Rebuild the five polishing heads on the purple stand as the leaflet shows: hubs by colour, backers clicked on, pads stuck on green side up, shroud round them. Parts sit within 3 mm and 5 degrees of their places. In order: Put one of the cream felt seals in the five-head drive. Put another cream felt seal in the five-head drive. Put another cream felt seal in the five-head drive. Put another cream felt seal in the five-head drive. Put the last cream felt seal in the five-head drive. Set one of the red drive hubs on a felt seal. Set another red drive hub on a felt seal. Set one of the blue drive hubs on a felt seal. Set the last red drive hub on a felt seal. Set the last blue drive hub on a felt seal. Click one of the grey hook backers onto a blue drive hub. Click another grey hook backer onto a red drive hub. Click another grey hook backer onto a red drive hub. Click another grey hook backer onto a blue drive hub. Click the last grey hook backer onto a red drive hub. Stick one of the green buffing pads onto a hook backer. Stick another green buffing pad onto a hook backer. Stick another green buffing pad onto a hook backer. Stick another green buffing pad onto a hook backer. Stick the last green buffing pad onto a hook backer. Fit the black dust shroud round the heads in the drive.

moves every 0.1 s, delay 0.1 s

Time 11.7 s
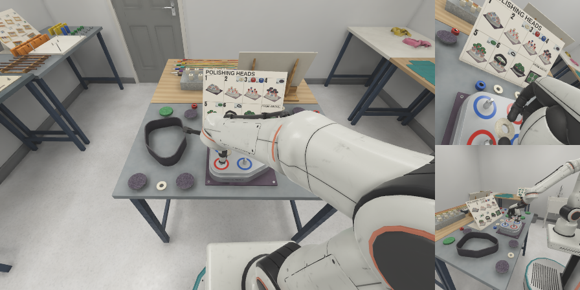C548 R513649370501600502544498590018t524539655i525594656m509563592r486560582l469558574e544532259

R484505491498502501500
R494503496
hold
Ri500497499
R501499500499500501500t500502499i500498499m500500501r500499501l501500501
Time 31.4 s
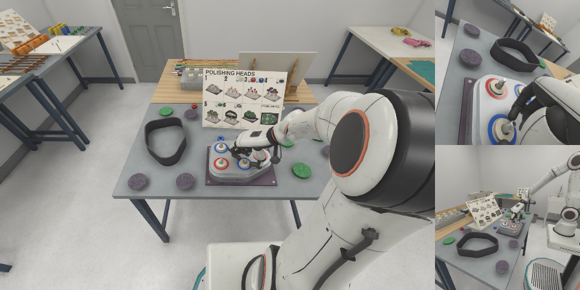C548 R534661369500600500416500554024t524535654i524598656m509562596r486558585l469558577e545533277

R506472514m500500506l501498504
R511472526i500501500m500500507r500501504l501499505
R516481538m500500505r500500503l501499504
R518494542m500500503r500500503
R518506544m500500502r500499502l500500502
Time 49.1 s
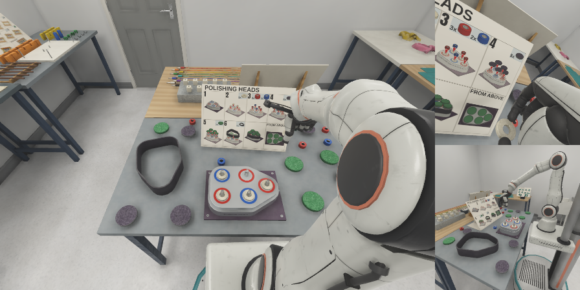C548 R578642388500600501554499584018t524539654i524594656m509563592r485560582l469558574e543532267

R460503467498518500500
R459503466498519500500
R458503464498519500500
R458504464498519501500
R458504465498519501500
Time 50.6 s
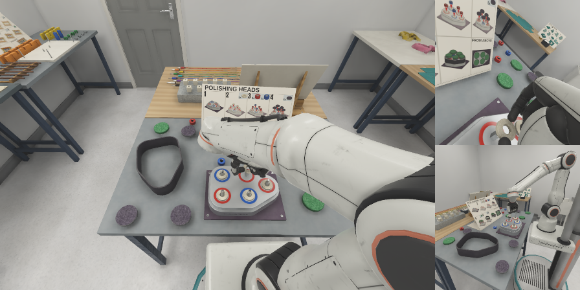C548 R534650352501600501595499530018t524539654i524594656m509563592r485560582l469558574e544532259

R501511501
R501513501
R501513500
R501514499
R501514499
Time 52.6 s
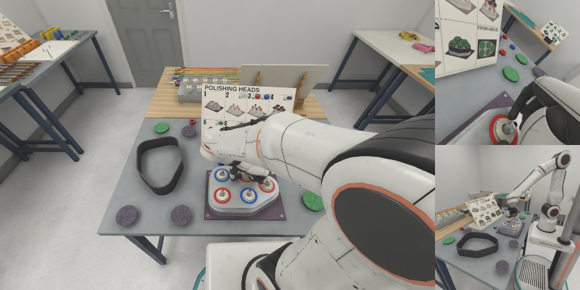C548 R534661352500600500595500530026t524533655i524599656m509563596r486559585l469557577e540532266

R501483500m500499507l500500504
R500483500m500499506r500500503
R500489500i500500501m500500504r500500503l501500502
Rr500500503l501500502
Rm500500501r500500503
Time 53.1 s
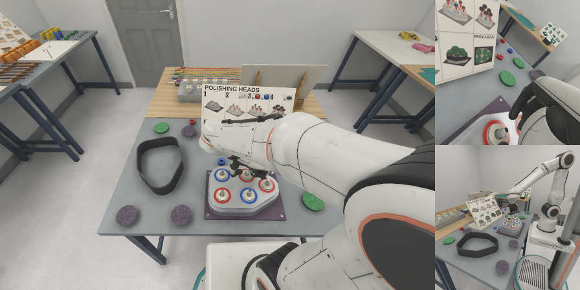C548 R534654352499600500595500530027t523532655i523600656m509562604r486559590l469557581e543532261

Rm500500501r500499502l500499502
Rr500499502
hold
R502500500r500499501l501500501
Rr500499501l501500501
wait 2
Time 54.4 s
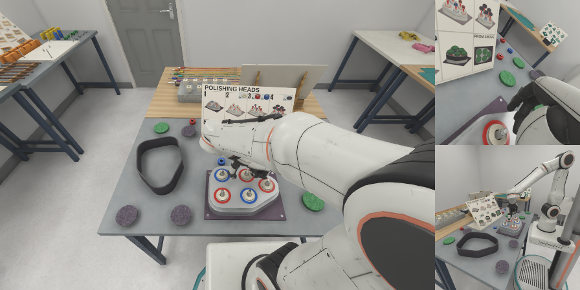C548 R534654352500600500595500530093t525501677i526638678m507592665r486557594l470556585e543532261

Ri506504500m502540505
Rt498497499i503502500m501517500
Ri502503499
hold
hold
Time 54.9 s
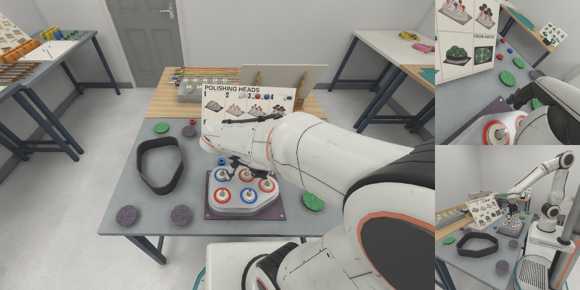C548 R534654352500600500595500530136t522485675i534646678m509649678r486557594l470556585e543532261

Rt500499500
hold
hold
R502498501t500501500i500502499
R509492505500497500500t500506502i500496500m500494500
R517483511500494499500t500511502i500492500m500489500
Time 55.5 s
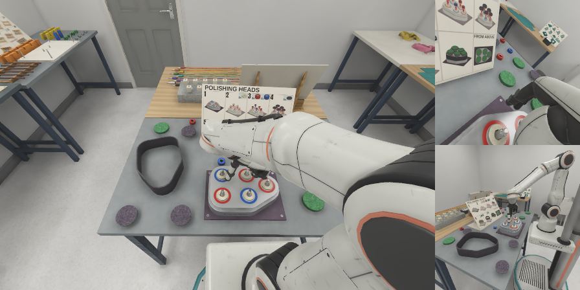C548 R535654352500600500595500530136t522484675i533644679m509649678r486557594l470556585e543532261

R526476518500492499500t500515501m500489500
R532474524500490500500t500512500i501498498m500489500
R539478528500488500500t499509499i501495498m500489499
R542487529501488500500t499510500i500491500m500488500
R543497530502488499500t500512500i500489500m500488500
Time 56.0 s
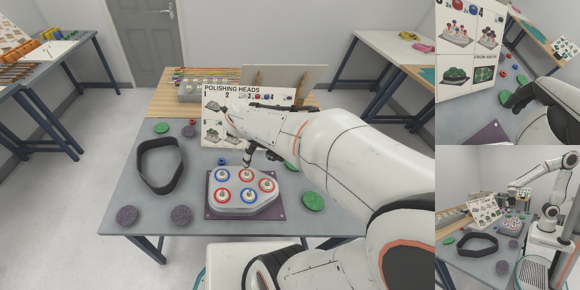C548 R549643363499600499589501546109t522502677i534633678m509632678r486557594l470556585e544532254

R544504531502488499500t500512500i500488500m500488500
R543508531502489499500t500510500i500490500m500488500
R544510531502490499500t500509500i500489500m500488500
R543510531502490499500t500509500i500488500m500488500
R544509531502489499500t500509500i500488500m500488500
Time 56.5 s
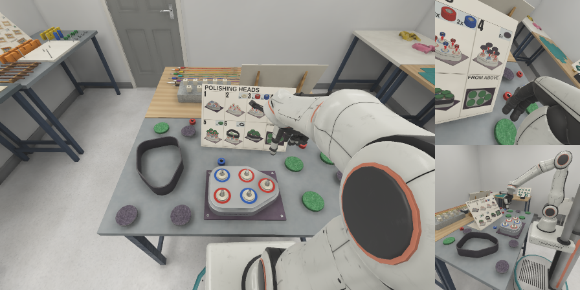C548 R573645380499600498577502564074t521519677i534616678m509612678r486557594l470556585e542532264

R543509530502489499500t500509500i500488500m500495500
R543509530502489499500t500509500i500494500m500495500
R543509531502489498500t500503500i500496500
R545509531502489499500t500503500m500498500
R544510530502490499500t500502499i500497499m500498499r500500499l500500499
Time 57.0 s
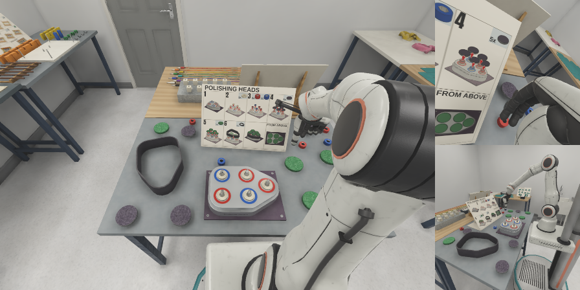C548 R596650397499600498561502580047t521532677i534601678m509600678r486557594l470556585e550535284

R543509529502490499500t500502500i500499500m501500500r500500501l501500500
R541509529502489499500m500501500r500500501
R541509529502489499500i500501500l500500501
R541510529502490500500
R542510530502490500500
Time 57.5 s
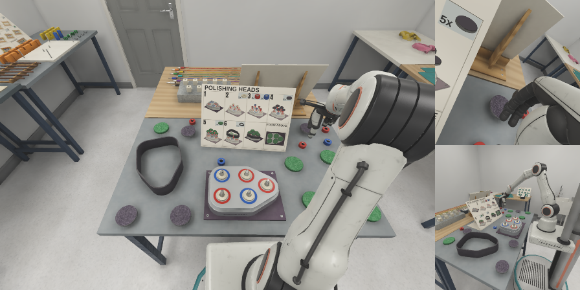C548 R619655413500600498542502591045t521533677i534599678m509600678r486557594l470556585e564544301

R543510531502489500500m500499500r500500499
R542509531502489500500
R538509529502490500500
R534509526502491500500
R529510522502492500500
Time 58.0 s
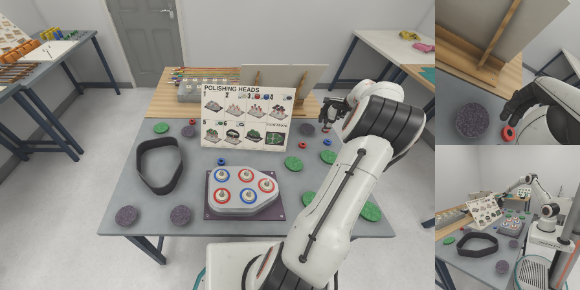C548 R642661429500600498523502597045t521533677i534599678m509599678r486557594l469556585e582564317

R522511518502494499500
R513509511502497499500
R505504505502498500500
hold
hold
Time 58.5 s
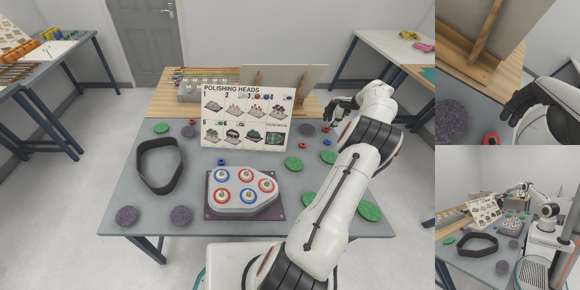C549 R653666437500600499513501599045t521534677i534599678m509599678r486557594l469556585e591582324

hold
hold
R498498499
R497498499
R497498499
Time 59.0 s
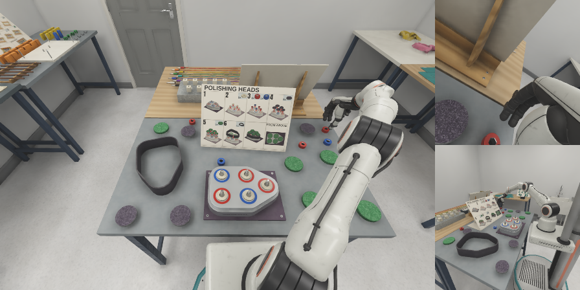C549 R653666437500600500513500599045t521534677i534599678m509599678r486557594l469556585e590581324

hold
hold
R499501492
R498504487
R498510489500501500500
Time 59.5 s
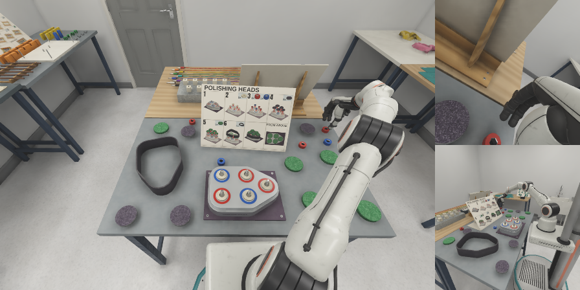C549 R653666436500600500513500599045t521534677i534599678m509599678r486557594l469556585e590580324

R499516496
R499518499
R499514499
R499506499
hold
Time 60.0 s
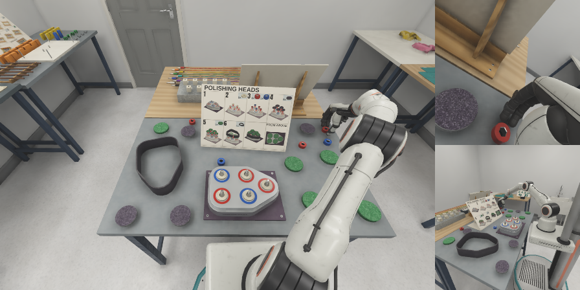C549 R652674434500600499514501599044t521534677i534599678m509599678r486557594l469556585e590580323

hold
R499500499t500505500i500496500m500495500
hold
R499499499t500506500i500496500m500495500
Rt500506500i500496500m500495500
Rt500505500i500496500
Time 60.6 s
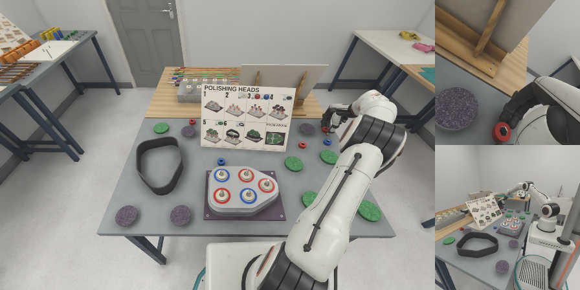C548 R652674434500600499514501599036t521537677i534595678m509594678r486557594l469556585e591580324

Rt500506500i500495500m500495500
Rt500501499i500501500m500495500
Ri500501500m500495500
Rt500505499i499497500m500500499
Rt501511498i499494499m500498499r500500498l501500497
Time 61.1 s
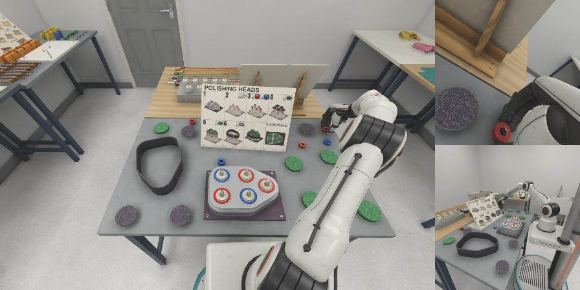C548 R652674434500600499514501599030t521539677i534594678m509588678r486557594l469556585e590580323

R499498498t501516497i499492498m500496498r500500496l501501496
R499488497t501517496i499491498m500493498r500500496
R497476493m500493497r500500496l501501496
R490470480500499500500r500500496
R482473465500498500500i499491497r500501496l501501497
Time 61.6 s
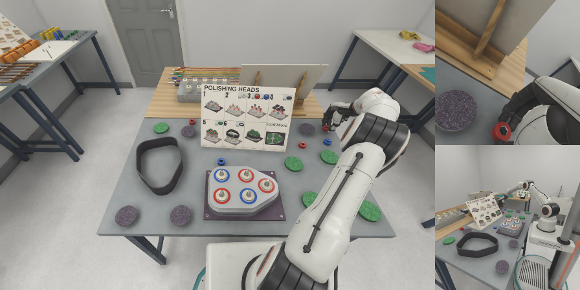C549 R652669432500600500514500599027t521543677i534593679m509588678r486557589l470557580e589576322

R478479457500498500500r500501496l500501497
R476484454499497500500
R476487453t502516496r499501496l500501497
R476487454499497501500
R476487452499497501500r500501497l500501497
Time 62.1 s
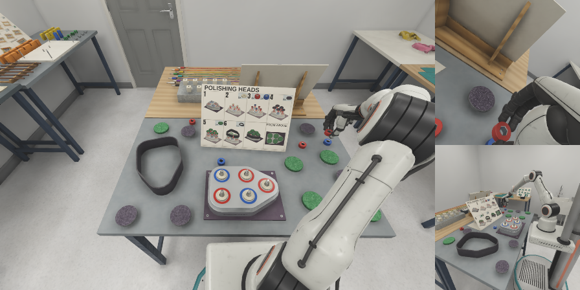C548 R641659411501600501510499599026t521542677i534592678m509588677r486558583l470558576e579553306

R476487452499497501500
R476487453r500502498
R476487453498498501500
R476487453498497501500
R476487452498497501500
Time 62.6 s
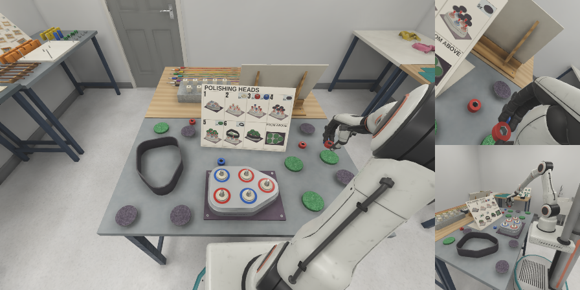C548 R628652386501600502506498600026t521542677i534592678m509588677r486560580l469559573e566539287

R477487453498497502500
R477487454498497502500
R477488454498497501500
R478488457
R481490463498498501500
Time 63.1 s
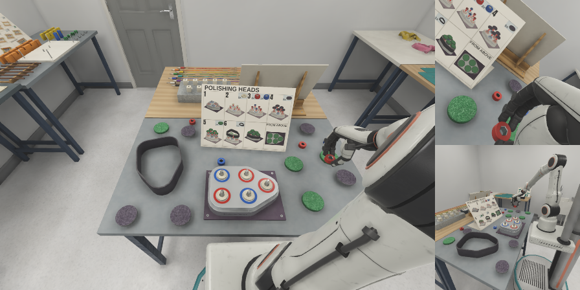C548 R616645361501600501501499600026t521542677i534592678m509588677r486560580l469559573e549533269

R486492472
R492496484
R498499495499499501500
hold
Rt503516496i498491498r499501499
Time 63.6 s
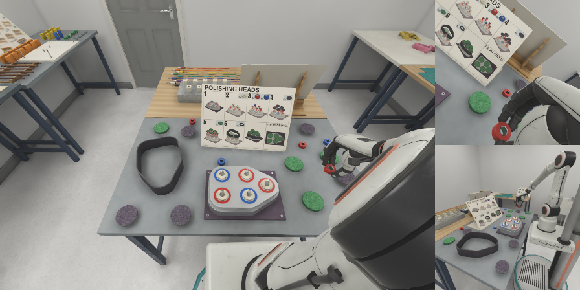C548 R609642348501600501499499600026t521542677i534592678m509588677r486560580l469559573e539532260

hold
R499499500499500501500
B500503500
B499512500
B497526500
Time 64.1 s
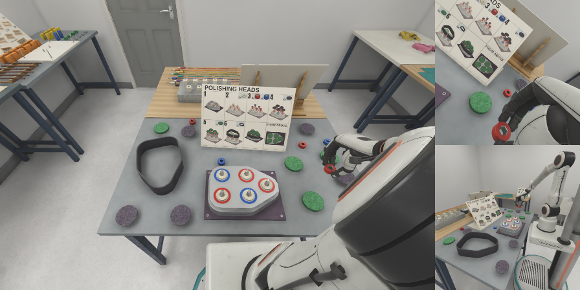C548 R609642348500600500499500600027t522542677i534593678m509588677r485561579l469559573e540532261

R497499499500500499500 B496539500
B496549500
B495557500
B495560500
B495561500
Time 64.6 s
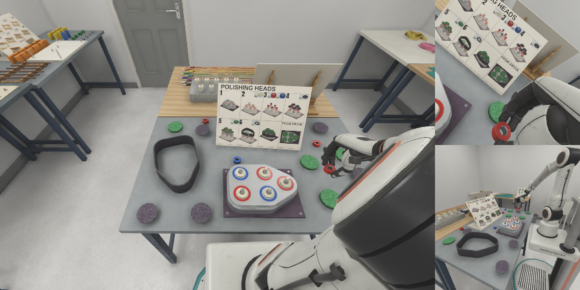C548 R609642348500600499499500600027t522542677i534593678m509588677r485561579l469559573e539532261

B495559500
B495553499
B496544499
B497533500
B499521501
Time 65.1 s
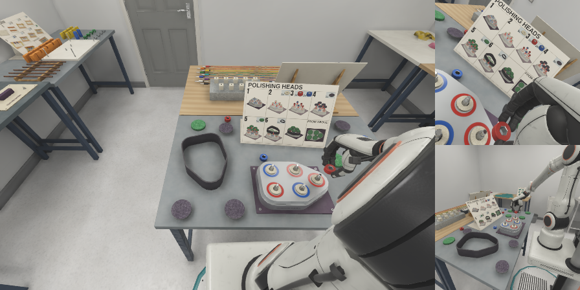C548 R609641348501600500499500600027t522542677i534593678m509588677r485561579l469559573e541532261

hold
hold
hold
hold
hold
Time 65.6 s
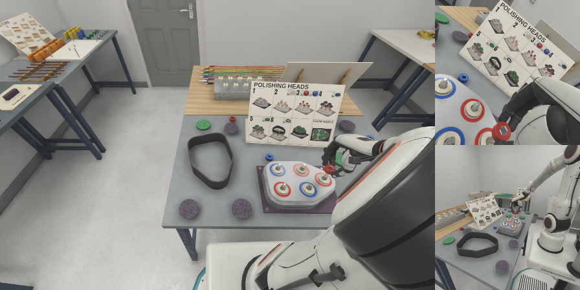C548 R609642348500600500499500600027t522542677i534593678m509588677r485561579l469559573e540532261

R501506499
R503512498501501500500
R502515498
R501515499500501500500
R500515499
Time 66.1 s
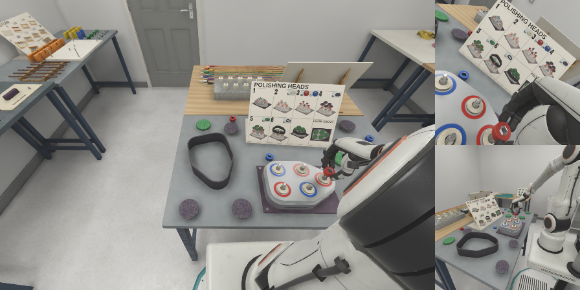C548 R610646347500600500500500600027t522542677i534593678m509588677r485561579l469559573e542532262

R500515499
R500515500
R500514500
R499507500
R499502499
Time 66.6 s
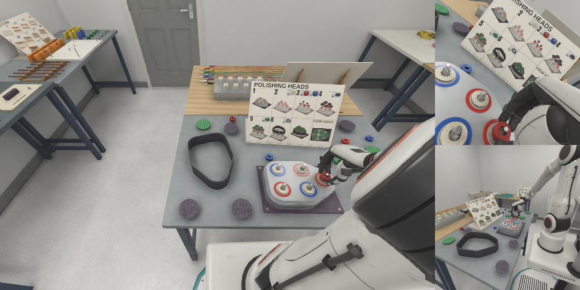C548 R610655347500600500500500600027t522542677i534592678m509588677r485561579l469559573e546532265

Rt501515496m499494498
hold
Rt501511497i499493498m500496498
R499501499t501504499i500497499m500499499
R499500500t500499500i500501500m501500500
Rt500499500i500501500m500501500
Rt500498500i500502500m500502500
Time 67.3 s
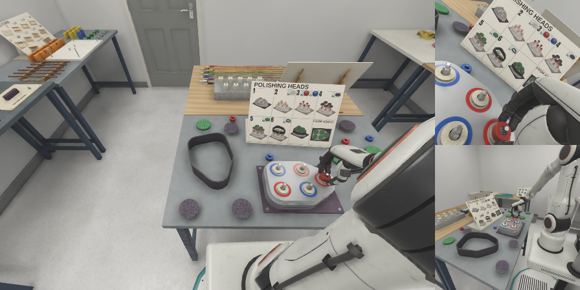C548 R610655347500600500500500600029t521541677i534594678m509589677r485561579l469559573e546532265

R500500499t500498500i500503500m500503500
R500498500t500494500i500505500m500507500r500499502l500499502
R498487501t500493500i500506500m500509500r501496504l500500504
R493476504500501500500t500495500i500503500r500498508l501497507
R480474514500503500500r500499506l501499504
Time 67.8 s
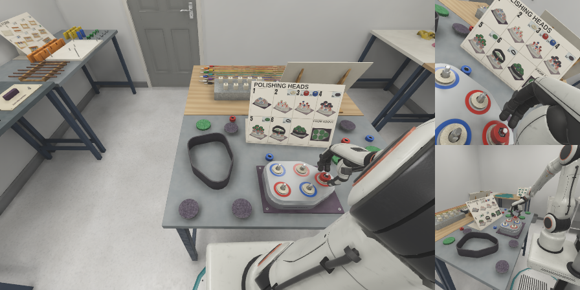C548 R609651348500600500501500600044t521534677i534600678m509598677r486558583l469559576e545532264

R466479525500505500500r500500504l501498506
R459486530500506500500r500500503l501498504
R457492532500507500500r500500503l501498504
R457495531501507500500r500500503l500500502
R457495531501506500500r500500503l500500502
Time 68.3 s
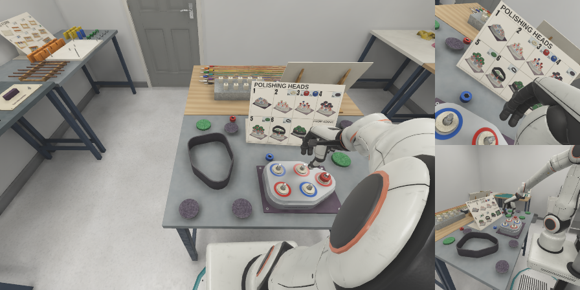C548 R590643362500600499512501599046t521533677i534600678m509600677r486557590l470555583e537532256

R460495529501506501500r500500503
R463495528501506501500
R463496527501505501500
R463498528501505501500
R462499529501505501500
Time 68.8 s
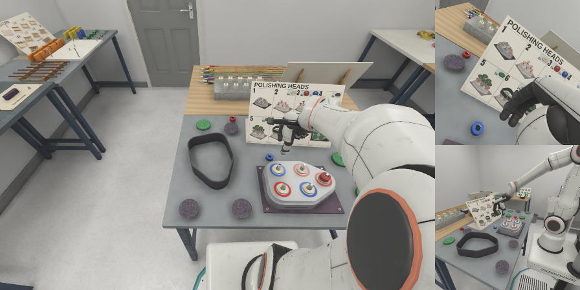C548 R569641378501600499522501597046t521533677i534600678m509600677r486557593l469555585e540532255

R461501532501504501500
R459503534501504501500
R458505535501504500500
R458505536501504500500
R459505535501504501500
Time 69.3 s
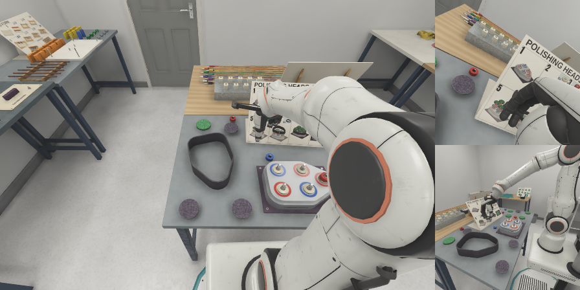C548 R547642397501600499530500595046t521533677i534600678m509600677r486557593l469555585e542532269

R460505535501503501500
R462506536501503501500
R464508537501503501500
R468510540501503501500
R472512543501503501500
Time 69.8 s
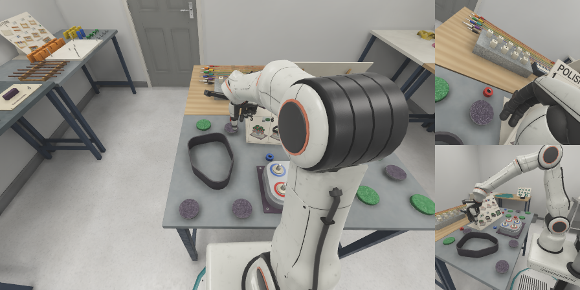C548 R526646417500600499536501593046t521533677i534600678m509600677r486557593l469555585e537537291

R476515546501503500500
R482518546502504500500
R492519547502507501500
R501520547502510501500
R515521544501515500500
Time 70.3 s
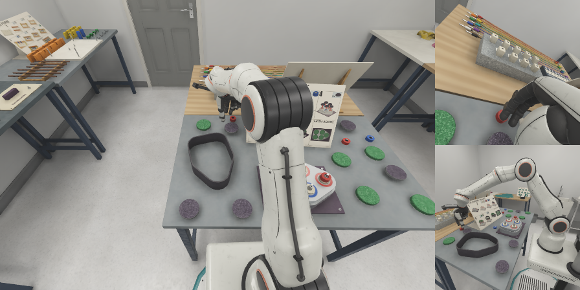C548 R516656443500600499545501589046t521533677i534600678m509600677r486557593l469555585e528551316

R526521537501518500500
R528517524502516500500
R523512512502512500500
R514505505
R506501501501502499500
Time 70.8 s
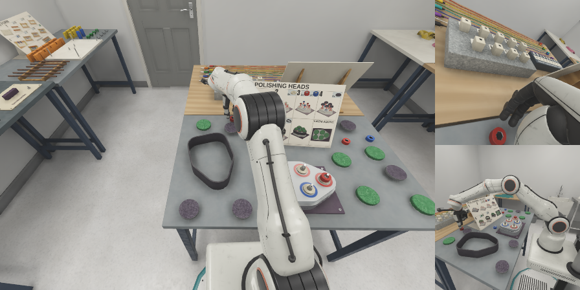C549 R526665458500600499567501574046t521533677i534600678m509600677r486557593l469555585e527569332

hold
hold
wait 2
R502499499
R503498499
R503498499
